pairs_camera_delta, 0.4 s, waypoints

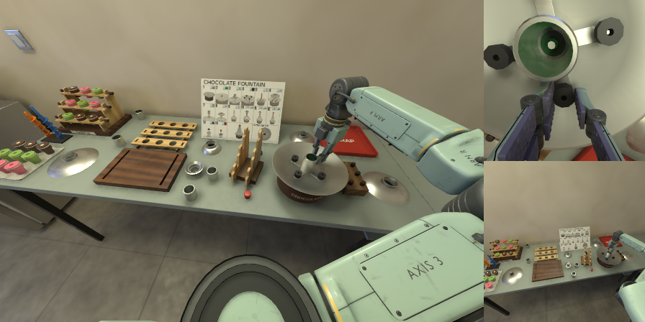R 290 -20 615, 0 70 71, -46 -63 63, 23. Base. Camera 550, 0 -70 -71

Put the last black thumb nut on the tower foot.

position x=+1 y=+0 z=+0 rotation rx=+0.0 ry=-4.8 rz=-4.8 grip=+15 | base forward=+0 left=+0 turn_left=+0.0
